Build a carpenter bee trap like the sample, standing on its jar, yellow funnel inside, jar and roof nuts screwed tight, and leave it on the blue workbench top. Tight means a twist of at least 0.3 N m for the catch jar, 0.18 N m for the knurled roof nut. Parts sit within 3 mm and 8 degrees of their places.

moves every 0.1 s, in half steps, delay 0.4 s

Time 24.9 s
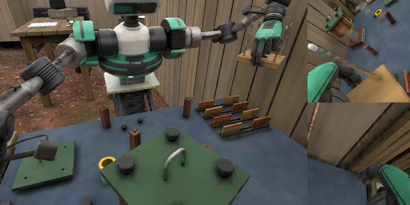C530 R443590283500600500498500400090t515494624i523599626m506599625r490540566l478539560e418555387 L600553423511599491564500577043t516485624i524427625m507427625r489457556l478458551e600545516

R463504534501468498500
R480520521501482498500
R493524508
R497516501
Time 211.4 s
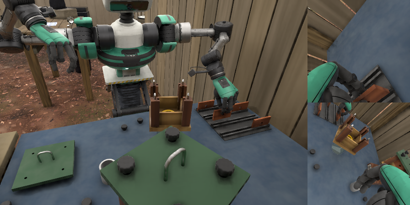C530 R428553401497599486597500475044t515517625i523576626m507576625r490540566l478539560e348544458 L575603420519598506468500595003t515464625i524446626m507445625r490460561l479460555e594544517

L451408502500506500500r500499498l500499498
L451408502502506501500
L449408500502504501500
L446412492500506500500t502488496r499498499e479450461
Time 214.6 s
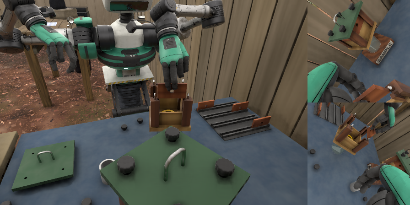C530 R428553401497599486597500475044t515517625i523576626m507576625r490540566l478539560e348544458 L517559381519598502494499600003t515464624i524446626m507445625r489457556l478458551e563519469

L499502502
L500506500
L500510500
L500512500
L500508500
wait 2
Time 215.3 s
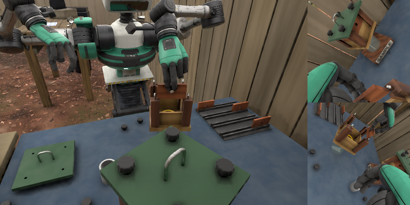C530 R428553401497599486597500475044t515517625i523576626m507576625r490540566l478539560e348544458 L517560381520598502494499600003t515464624i524446626m507445625r489457556l478458551e563519468

L500522500t503488496i498508497
L500544500500498500500e503510497
L500554500e503512497
L500546500
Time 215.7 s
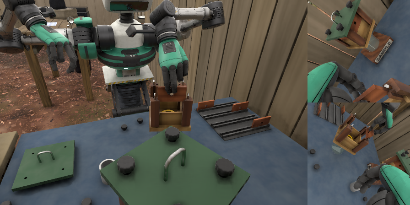C530 R428553401497599486597500475044t515517625i523576626m507576625r490540566l478539560e348544458 L517561381520598502494499600003t515464624i524446626m507445625r489457556l478458551e563520468

L499530502
L500506500
hold
hold
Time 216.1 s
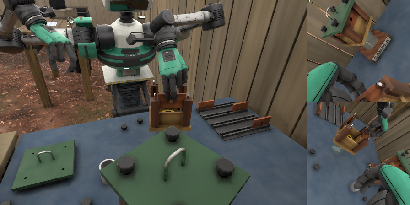C530 R428553401497599486597500475044t515517625i523576626m507576625r490540566l478539560e348544458 L517569381520598502493499600003t516464624i524446626m507445625r489457556l478458551e564521468

Lt502491497i499506498m499504498
Lt501497499i500502499m500501499
Lt500501500i500499500m500499500
L500496500t500501500i500498500
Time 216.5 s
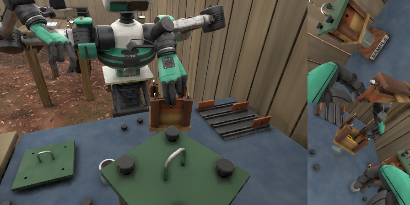C530 R428553401497599486597500475044t515517625i523576626m507576625r490540566l478539560e348544458 L517572381520598502493499600003t516464624i524446626m507445625r489457556l478458551e564523467

L500474500t500502500i499498500m500498500
L504448501t500502500i500498500m500497500
L516434508t500505500i500493500m500494500r500501501l500501501
L537436515500498500500t500507500i500490500m500491500r500501502l500500503e514476526
L566450524500494500500t500505500r500502506l500501504
L588466532500494500500i500496500r500501504l501502506
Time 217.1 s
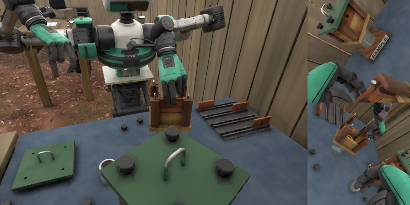C530 R428553401497599486597500475044t515517625i523576626m507576625r490540566l478539560e348544458 L517571381520598503493499600008t516466625i524444626m507443625r489457556l478458551e564522467

L598476535500494500500r500501507l501501503
L600478536500492500500l501500502e547506556
L597480537501492498500r500501503l500500502e542504558
L597482537501494498500r500500502e538508557
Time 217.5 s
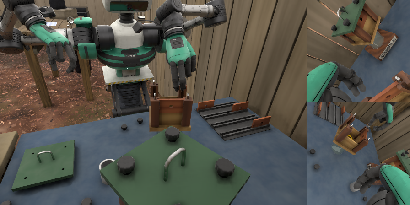C530 R428553401497599486597500475044t515517625i523576626m507576625r490540566l478539560e348544458 L524558384520598503491499600023t515472625i524435626m507435625r490458558l478458554e568518473

L600488536501494498500e536514556
L602492534500492500500l501501501
L602498536500492500500
L600508536500492500500
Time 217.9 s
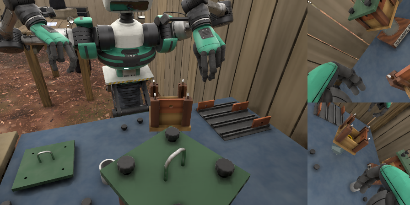C530 R428553401497599486597500475044t515517625i523576626m507576625r490540566l478539560e348544458 L546553391520598503486500599024t515473625i524434626m507434625r490460565l478460558e578520485

L594522534501492498500
L590538532501494498500e521526551
L583556530501494498500
L573568527
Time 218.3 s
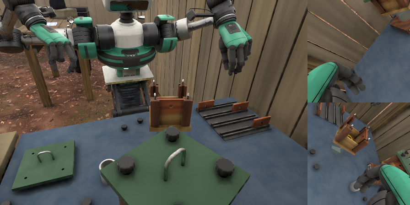C530 R428553401497599486597500475044t515517625i523576626m507576625r490540566l478539560e348544458 L567552399520598504481500598024t515473625i524434626m507434625r490459566l478461559e586524497

L566578524500496500500
L563582521500496500500
L561584520500496500500
L560584522500494500500
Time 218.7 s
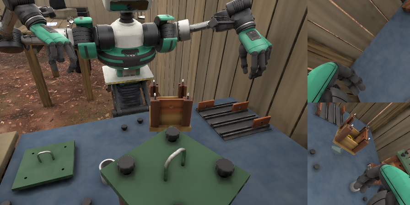C530 R428553401497599486597500475044t515517625i523576626m507576625r490540566l478539560e348544458 L587559405520598505476500597024t515473625i524434626m507434625r490459566l479461559e591530508

L560584522
L560584522498496499500
L556582521498496499500
L549576518498496499500
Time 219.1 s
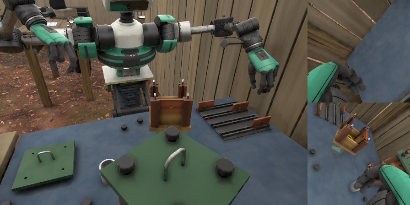C530 R428553401497599486597500475044t515517625i523576626m507576625r490540566l478539560e348544458 L601577410520598506474499596024t515473625i524434626m507434625r490459566l479461559e593538515

L532564511e501508503
L515550507e501502498
L502526501501500498500
hold
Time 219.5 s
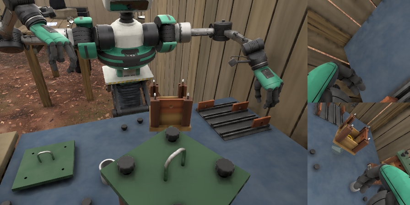C530 R428553401497599486597500475044t515517625i523576626m507576625r490540566l478539560e348544458 L613595415520598507470499596024t515473625i524434626m507434625r490459566l479461559e594544520

hold
hold
L500516500500496500500
L500532500
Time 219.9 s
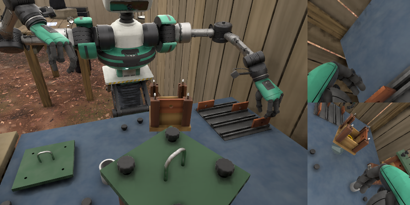C530 R428553401497599486597500475044t515517625i523576626m507576625r490540566l478539560e348544458 L618606416520598507470500595024t515473625i524434626m507434625r490459566l479461559e594545520

L500538500500496500500
L500532500
L499520502
hold
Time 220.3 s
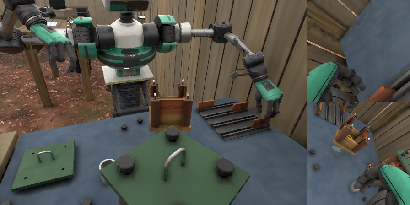C530 R428553401497599486597500475044t515517625i523576626m507576625r490540566l478539560e348544458 L618607416520598507468500595024t515473625i524434626m507434625r490459566l479461559e594545519

hold
hold
Lt500494500i500506500m500505500
hold
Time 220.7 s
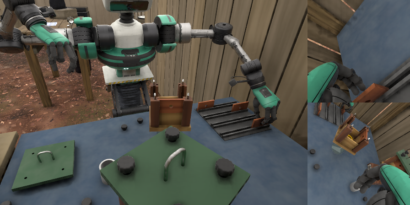C530 R428553401497599486597500475044t515517625i523576626m507576625r490540566l478539560e348544458 L618614416520598508467499594024t515473625i524434626m507434625r490459566l479461559e594546518

Lt500495500i500506500m500505500
Lt500495500i500506500m500505500
Lt499495500i500506500m500505500
Lt499495500i500506500m500505500
Lt500495500i499507500m500505500
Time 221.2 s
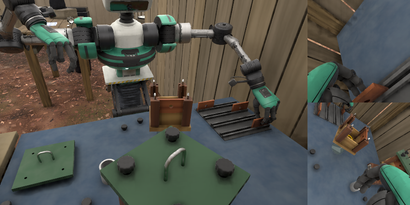C530 R428553401497599486597500475044t515517625i523576626m507576625r490540566l478539560e348544458 L618614416520598508467500594016t515469625i524438626m507437625r490459566l479461559e594547518

Lt500499499i499501499m500505500
L500500500t500494498i499504498m499501499
Lt501489496i499505497m499502498r500500498l500500498
Lt501484495i499507497m499503497r500500497l501500497
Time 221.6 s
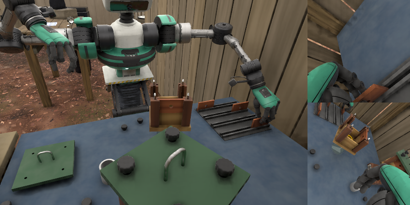C530 R428553401497599486597500475044t515517625i523576626m507576625r490540566l478539560e348544458 L618614416520598507467500594006t515464625i524444626m507443625r490459566l479461559e594546518

Lt501486496m500505498
L500486500m500505498r500500497l501499497
L500462500r500500497
L494440500500504500500l500500498
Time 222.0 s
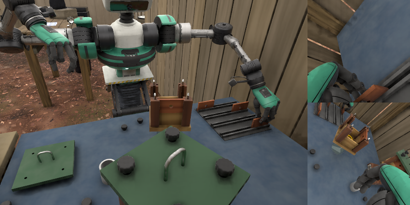C530 R428553401497599486597500475044t515517625i523576626m507576625r490540566l478539560e348544458 L618614416520598508467500594004t515464625i524445626m506444625r490460566l479461559e594546518

L484428497500510500500r500500497l500500498
L474418496500516500500
L466410493500520500500r500499497l500499498
L461404491500524500500
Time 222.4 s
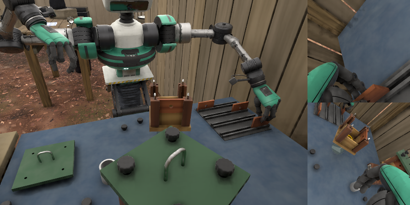C530 R428553401497599486597500475044t515517625i523576626m507576625r490540566l478539560e348544458 L618611416520598507467500594003t515463625i525445626m506444625r490460562l479460555e594546519

L460404493502524501500e501478498
L458404492502524501500r500499498l500499499e499476491
L459402490500526500500e496476488
L461404491500526500500e496476486
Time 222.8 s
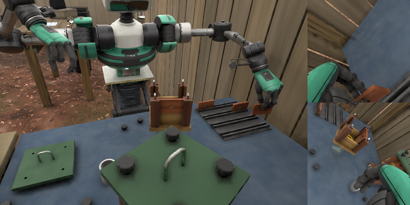C530 R428553401497599486597500475044t515517625i523576626m507576625r490540566l478539560e348544458 L613593415521598505477500597003t515463625i525445626m506444625r490460559l478460553e594544521

L461402491499524502500t502488496m499506497r500499499l500500499e496474482
L461402491499524502500e494470473
L460404493502524501500e492466474
L458406492500524500500
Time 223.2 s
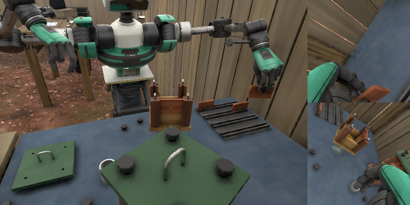C530 R428553401497599486597500475044t515517625i523576626m507576625r490540566l478539560e348544458 L604573413522598501495500600003t515463625i525445626m506444625r490458557l478458552e594539520

L453408490500526500500
L443418487500532500500
L434432484500542500500
L425454483500550500500
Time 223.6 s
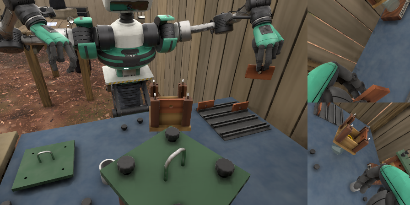C530 R428553401497599486597500475044t515517625i523576626m507576625r490540566l478539560e348544458 L596552411521598497514500599003t515463625i525445626m506444625r490457556l478458551e592533515

L418476481500554500500e486482461
L412496481500556500500e487488464
L408508480500556500500e487496458
L408520480500556500500e487502458
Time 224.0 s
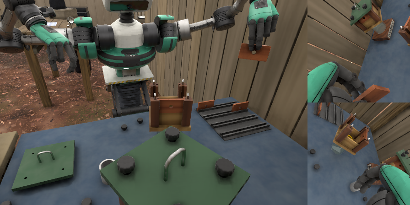C530 R428553401497599486597500475044t515517625i523576626m507576625r490540566l478539560e348544458 L583535408520598492538500593003t515463625i525445626m506444625r490457556l478458551e589526507

L410530478500558500500
L412540479500558500500
L412546479499556502500
L414548480501554503500
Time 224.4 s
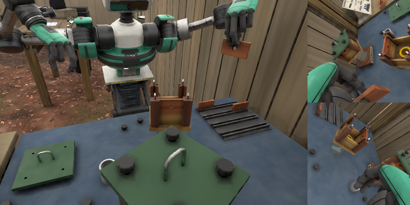C530 R428553401497599486597500475044t515517625i523576626m507576625r490540566l478539560e348544458 L565532404515598485572500570003t515463625i525445626m506444625r490457556l478458551e586524499

L418546481500552500500e472510446
L434544484500542500500
L459540490500526500500
L480530496500512500500
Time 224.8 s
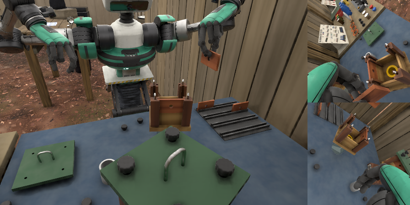C530 R428553401497599486597500475044t515517625i523576626m507576625r490540566l478539560e348544458 L545540400508598480594500534003t515463625i525445626m506444625r490457556l478458551e583526488

hold
hold
hold
hold
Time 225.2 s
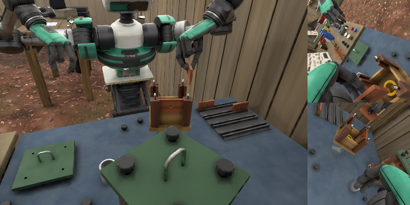C530 R428553400497599486597500475044t515517625i523576626m507576625r490540566l478539560e348544458 L531550396501598479600499504003t515463625i525445626m506444625r490457556l478458551e578529479

L500504500498496499500
L500508500498492499500
L499514502498492499500
L499520502498494499500
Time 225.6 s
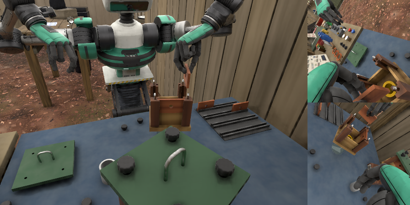C530 R428553401497599486597500475044t515517625i523576626m507576625r490540566l478539560e348544458 L530552396501598479600499502003t515463625i525445626m506444625r490457556l478458551e578530478

L499524502
L500524500
L500516500
hold
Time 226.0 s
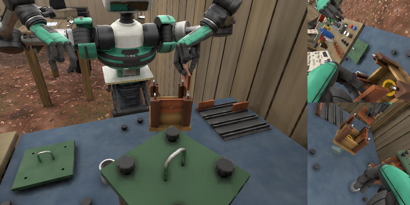C530 R428553401497599486597500475044t515517625i523576626m507576625r490540566l478539560e348544458 L530554396503597478600499507003t515463625i525445626m506444625r490457556l478458551e579531480

hold
hold
L500500500500498500500
L499500497
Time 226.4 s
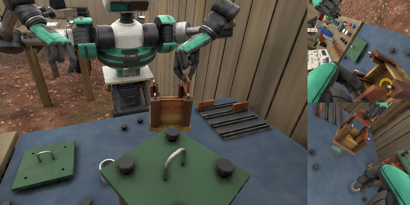C530 R428553401497599486597500475044t515517625i523576626m507576625r490540566l478539560e348544458 L530558396503597477600499507003t515463625i525445626m506444625r490457556l478458551e580533481

L498502499
L498506499
L500508500
L500508500
L502506501
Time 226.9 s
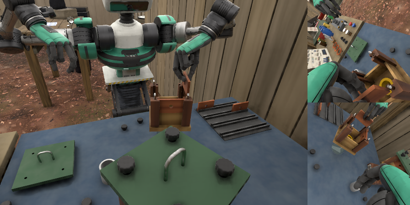C530 R428553401497599486597500475044t515517625i523576626m507576625r490540566l478539560e348544458 L530559396503597477600499508003t515463625i525445626m506444625r490457556l478458551e580533481

L500508500
L499506502
hold
hold
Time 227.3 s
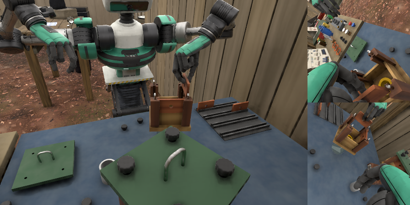C530 R428553401497599486597500475044t515517625i523576626m507576625r490540566l478539560e348544458 L529560396503597478600499508003t515463625i525445626m506444625r490457556l478458551e580533481

hold
L500522500e503504503
L500544500e506512506
L500552500e508514509
L500544500e506514506
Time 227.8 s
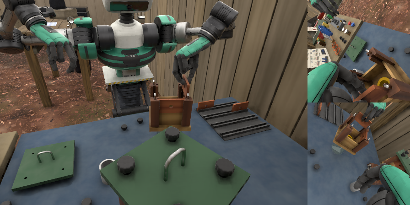C530 R428553401497599486597500475044t515517625i523576626m507576625r490540566l478539560e348544458 L530561396503597477600499508003t515463625i525445626m506444625r490457556l478458551e581534481

L501526503
hold
hold
hold
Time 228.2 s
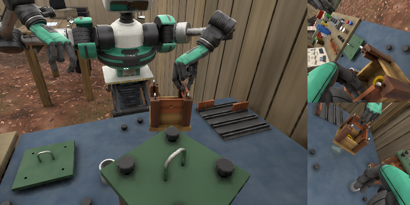C530 R428553401497599486597500475044t515517625i523576626m507576625r490540566l478539560e348544458 L529569396503597477600499508003t515463625i525445626m506444625r490457556l478458551e582536482

Lt501490497i498506498m500505498
L500500500t500497499i499502499m500502499
Lt500501500i500499500m500499500
L500496500t500501500i500499500
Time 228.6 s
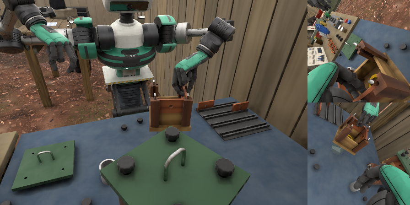C530 R428553401497599486597500475044t515517625i523576626m507576625r490540566l478539560e348544458 L530572396503597477600499508003t515463625i525445626m506444625r490457556l478458551e582537482

L500472500t500501500i500498500m500498500
L501446503500498500500t500502500i500498500m500497500
L516438514500488500500t500505500i500494500m500494500r500501502l500501501
L537448527500474500500t501508500i500491500m500492500r500503503
L562470542499458502500r500502506l500501504e536488575
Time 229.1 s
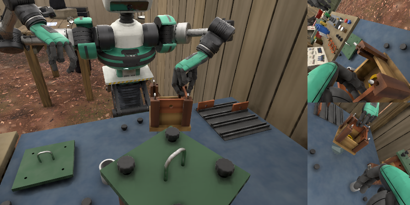C530 R428553401497599486597500475044t515517625i523576626m507576625r490540566l478539560e348544458 L530572396503597478600499508007t514465625i525444626m506443626r490457556l478458551e582537482

L581488555499446502500r500501504l501501503
L587498561502440501500t500501500i499499500r500500503l501501506
L588500559502440501500r500500502
L586500557502440501500r500500502l500500503
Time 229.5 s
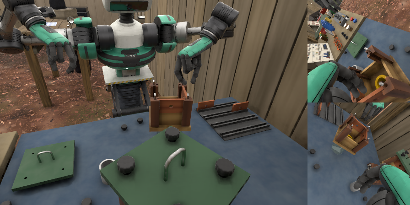C530 R428553401497599486597500475044t515517625i523576626m507576625r490540566l478539560e348544458 L533561399505597478598499518017t514470625i524438626m506437625r490459557l478459551e584534486

L586500558502440501500r500500502l500500502
L588502559500440500500r500500502
L590504560500440500500r500500502l501500501
L587520557502442501500r500500502
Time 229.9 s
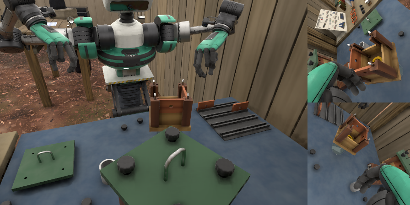C530 R428553401497599486597500475044t515517625i523576626m507576625r490540566l478539560e348544458 L552560411513597482582499557024t515473625i524434626m506434625r490460562l478461557e592535507

L581538553502444501500
L575558548502450501500
L568570544500456500500
L561578539500460500500
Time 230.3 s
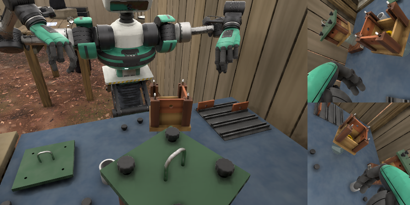C530 R428553401497599486597500475044t515517625i523576626m507576625r490540566l478539560e348544458 L571560423519598489549500587024t515473625i523434626m506433625r490460565l478461559e594540525

L557584538500462500500e484524547
Re501502498 L557586536500462500500e484524541
L557586536500462500500e484518535
L554580533501464498500e487510527
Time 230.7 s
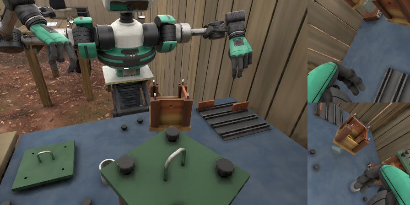C530 R428553401497599486597500475044t515517625i523576626m507576625r490540566l478539560e348544458 L588571434521598497514500599024t515473625i523434626m506433625r490460566l479461559e592547539

L546580532501468498500e489506520
L531568521500480500500e492506512
L514552509500492500500
L503528503
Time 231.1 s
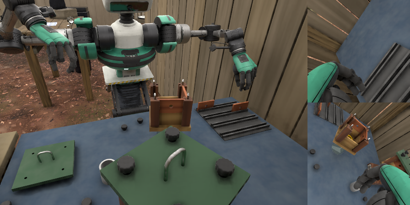C530 R428553401497599486597500475044t515517625i523576626m507576625r490540566l478539560e348544458 L600590442520598503485500599024t515473625i523434626m506433625r490460566l479461559e589551549

L499510502
L500500500
hold
hold
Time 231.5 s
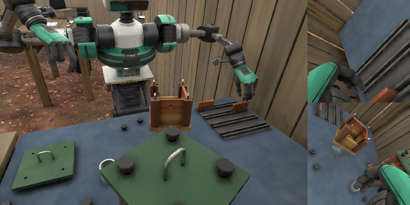C530 R428553401497599486597500475044t515517625i523576626m507576625r490540566l478539560e348544458 L607604447520598506469500595024t515473625i523434626m506433625r490460566l479461559e587552552

hold
L498516499500496500500
L498532499500494500500
L498538499
L499534502
